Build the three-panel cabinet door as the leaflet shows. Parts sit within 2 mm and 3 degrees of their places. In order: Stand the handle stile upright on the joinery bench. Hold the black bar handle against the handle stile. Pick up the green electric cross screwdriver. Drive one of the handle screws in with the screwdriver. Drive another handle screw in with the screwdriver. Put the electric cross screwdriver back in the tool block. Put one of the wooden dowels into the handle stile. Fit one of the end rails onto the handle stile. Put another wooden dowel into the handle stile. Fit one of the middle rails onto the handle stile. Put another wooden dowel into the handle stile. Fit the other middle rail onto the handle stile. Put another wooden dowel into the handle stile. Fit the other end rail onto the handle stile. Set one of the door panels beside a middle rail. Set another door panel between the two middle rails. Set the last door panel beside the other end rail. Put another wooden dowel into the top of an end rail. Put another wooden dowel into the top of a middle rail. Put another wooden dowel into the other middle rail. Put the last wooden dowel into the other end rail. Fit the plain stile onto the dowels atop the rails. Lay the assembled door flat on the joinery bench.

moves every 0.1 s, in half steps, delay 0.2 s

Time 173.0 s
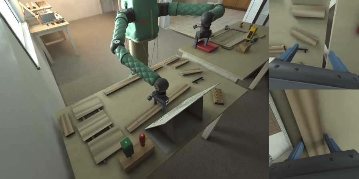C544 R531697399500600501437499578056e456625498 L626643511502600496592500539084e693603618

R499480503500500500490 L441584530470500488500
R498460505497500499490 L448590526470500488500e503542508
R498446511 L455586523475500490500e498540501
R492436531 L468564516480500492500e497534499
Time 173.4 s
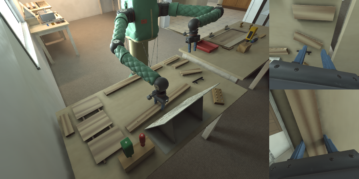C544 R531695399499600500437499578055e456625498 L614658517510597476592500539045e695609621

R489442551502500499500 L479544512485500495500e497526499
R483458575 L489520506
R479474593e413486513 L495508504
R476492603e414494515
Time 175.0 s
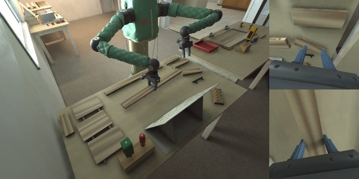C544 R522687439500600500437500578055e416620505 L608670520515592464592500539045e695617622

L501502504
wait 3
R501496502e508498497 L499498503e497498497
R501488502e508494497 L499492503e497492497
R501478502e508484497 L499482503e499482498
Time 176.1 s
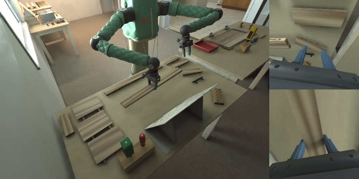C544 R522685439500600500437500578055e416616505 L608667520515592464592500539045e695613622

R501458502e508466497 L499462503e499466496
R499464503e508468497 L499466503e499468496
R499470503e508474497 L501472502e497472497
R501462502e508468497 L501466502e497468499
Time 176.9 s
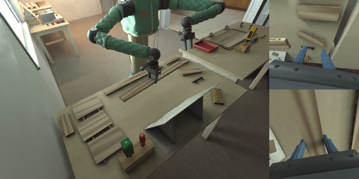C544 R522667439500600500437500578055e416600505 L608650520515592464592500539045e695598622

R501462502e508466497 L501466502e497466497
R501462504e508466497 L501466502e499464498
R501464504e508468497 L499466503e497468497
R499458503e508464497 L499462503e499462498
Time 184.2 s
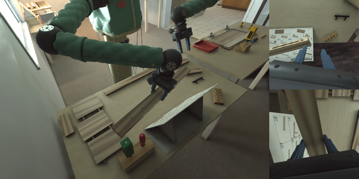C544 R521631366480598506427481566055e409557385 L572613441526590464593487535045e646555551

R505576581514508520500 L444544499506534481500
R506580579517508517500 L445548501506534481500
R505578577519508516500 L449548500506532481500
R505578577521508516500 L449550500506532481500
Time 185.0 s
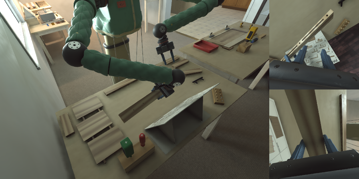C544 R524663398458585532445448565055e426576388 L550633440532585457591460488045e637558529

R508532597528510511500e527552520 L451554501507532478500
R499510596527510509500e514544516 L453554500507532478500
R493494590525510510500e500534513 L455554500507530478500
R487490569522508507500e495524508 L455554500509530478500
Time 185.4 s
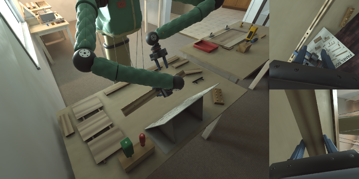C544 R525673417454574549455433558055e432588392 L540644439535582454578448466045e630560517

R488492543514504503500 L456554501509528478500
R492496520507502502500 L460552500508528480500
L462550501508524480500
L471540502505520485500
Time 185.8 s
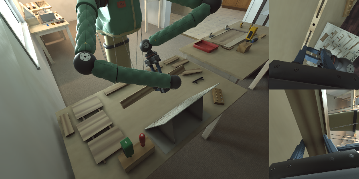C544 R523671429454565560460424551055e430593394 L531655439538578451560439448045e620562504

L480526503505512490500
L492512503502506495500
hold
hold
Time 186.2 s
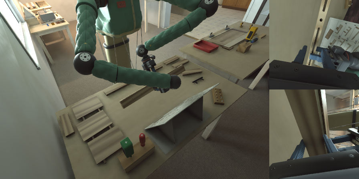C544 R523671429453564561461423551055e430593394 L526662439539577449547436439045e613565497

hold
L504506499e500498500
L508514493
L513526484
L518536479
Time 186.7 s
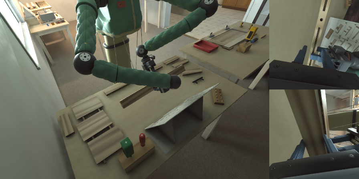C544 R523671429453564561461424551055e430593394 L526663438539577449547436439045e612565496

L521540475e499514503
L520538478e498512501
L515530482
L509520490
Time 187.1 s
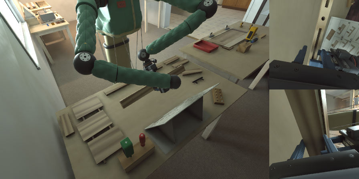C544 R523671429453564561461424551055e430593394 L530669434539577449547436439045e612567497

L505510496
hold
hold
hold
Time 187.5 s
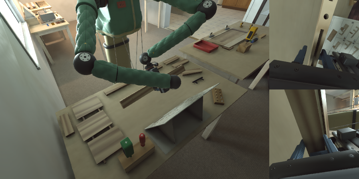C544 R523671429453564561461424551055e430593394 L532674431539577449547436439045e612569497

L501500502500500500460
L501500502500500500460
L499500503498500501460
hold
L499500503500500500500
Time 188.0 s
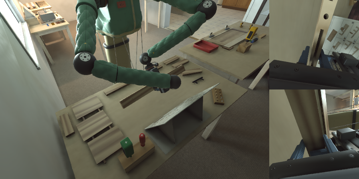C544 R523671429453564561461424551055e430593394 L532674431539577449547436439020e612569497

R501498502 L501500502
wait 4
R499500503500500500525
hold
hold
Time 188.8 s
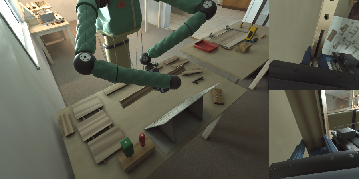C544 R523671429453564561461423551055e430593394 L532674431539576449547436439019e612569497

hold
hold
hold
R504496499
R509488490
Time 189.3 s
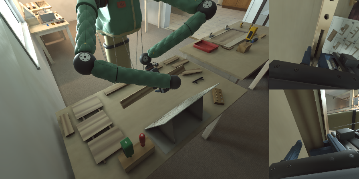C544 R523671429453564561461423551080e430593394 L532674431539577449547436439019e612569497

R516474475
R521460460
R511452449499500498500
R487452443501502497500
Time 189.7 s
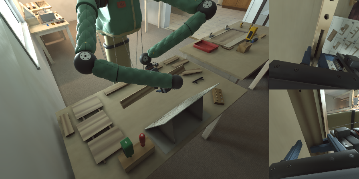C544 R525667425453564561461423551080e431592393 L532674431539577449547436439019e612569497

R455454448501502497500e454464485
R430452462500502496500
R417450484500502496500 L500498500501500502500
R415448506 L505500496506500504500
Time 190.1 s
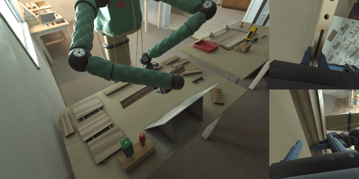C544 R521657414455565562460424551080e427586391 L532674431539577449547436439019e612569497

R415442525501500497500 L512502487512500508500
R419442541e415472500 L520504478517500513500
R425442551502502499500e422470501 L523508470521500518500
R430442560e431472504 L524514468525500523500
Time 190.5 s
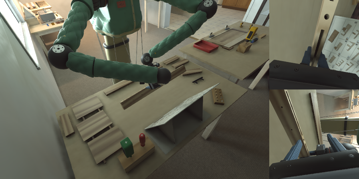C544 R503646416458566562458425551080e407579389 L534675429536581454549442435019e613568498

R433442567e436474506 L526522467528498524500
R438444570501498502500 L524524468527498522500
R440442573 L523530470527500522500
R441442577 L521532471527500522500
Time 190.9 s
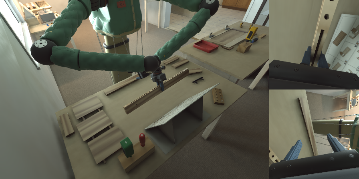C544 R489634428458566563458425551080e390573390 L539679422523593471556463426019e616566500

R446442578500500504500 L519534476527498522500e489518493
R447442577 L516532479525498521500
R448442573500498504500e466474506 L513526483519500516500
R447444564500498504500e464472507 L509518490515500512500
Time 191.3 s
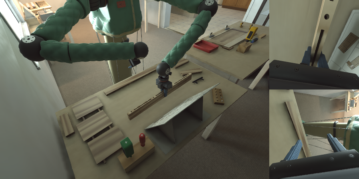C544 R477622443457566562459425551080e378568392 L543686415507599491560488421019e615568500

R454452549500498504500 L505510496509500507500
R463468533
R477482519501498504500
hold
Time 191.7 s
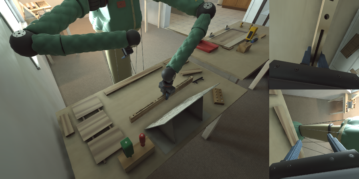C544 R466611454454565561460424552080e370563394 L544689413499600500561501420019e613573499

R500500504
hold
hold
hold
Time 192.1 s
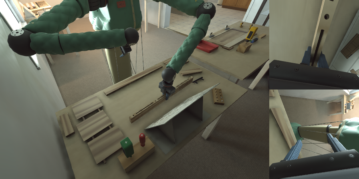C544 R464610455453564561461423551080e368562395 L544690413499600500561500420019e613573499

hold
R501500504 L501496502
hold
L501496502
R501502504
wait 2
L501502502
L501508502
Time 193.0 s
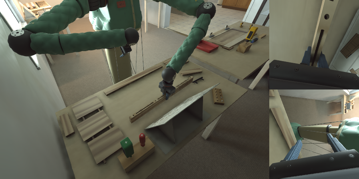C544 R464610456453564561461423551080e369562394 L544689413500600500561500420019e613573499

L499518503
L501524502
L501524502
L501518504
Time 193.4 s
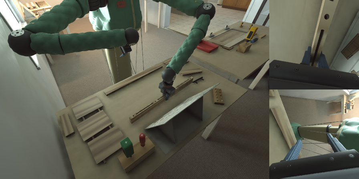C544 R464610456453564561461423551080e369562394 L544691413499600500561500420019e613574499

L500512504
R500500504 L501506502
hold
hold
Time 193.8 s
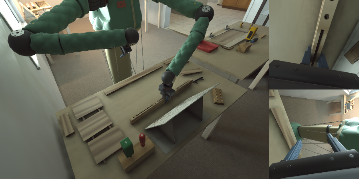C544 R464610455453564561461423551080e369562394 L544695413499600500561500420019e612577499

hold
L501502502499500498526
hold
hold
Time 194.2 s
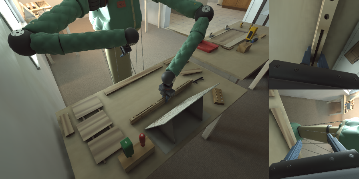C544 R464610456453564561461423551080e369562394 L544695413499600500561500420019e611577499

hold
hold
hold
L501492504e499492496
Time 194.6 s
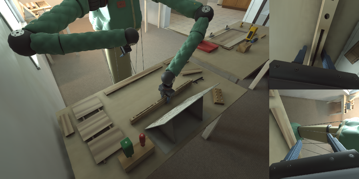C544 R464610456453564561461423551080e369562394 L544696413500600500561500420045e611577499

L501480504e504484499
L501458502e509476501
L500440504501500502500e514468503
L499432503e514462503
L500446504e509472501
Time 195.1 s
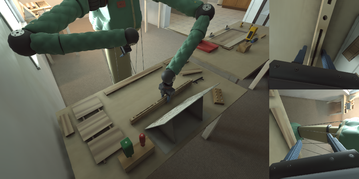C544 R464610456453564561461423551080e369562394 L544692413500600500561499420045e612574499

L500468504e504484500
hold
L501498502
hold
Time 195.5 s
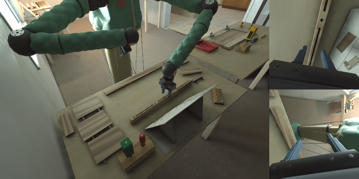C544 R464610456453564561461423551080e369562394 L544680413500600500561500420045e615567500

hold
hold
hold
L499504503
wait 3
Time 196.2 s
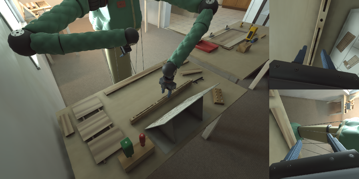C544 R464610456453564561461423551080e369562394 L544680413500600500561500420045e615567500

L512494508500494500540
L525486516500488500540
L548476527500478500540
L564470536500470500540e546476549
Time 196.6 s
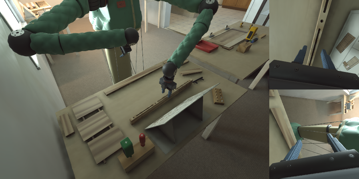C544 R464610456453564561461423551080e369562394 L546680414500600500563500422047e616567500

L581470540500464500525e552474560
L589474540500462500500e551478564
L595482537500462500500e548486567
L596490535500462500500e543490565
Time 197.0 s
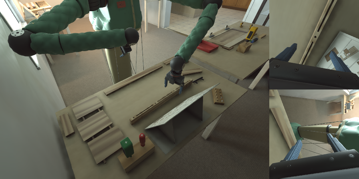C544 R464610456453564561461423551080e369562394 L560674420500600500578500437104e624562510

L599496532500460500500e538494563
L600504529500460500500e532502557
L598508528500462500500e528502554
L598514528500462500500
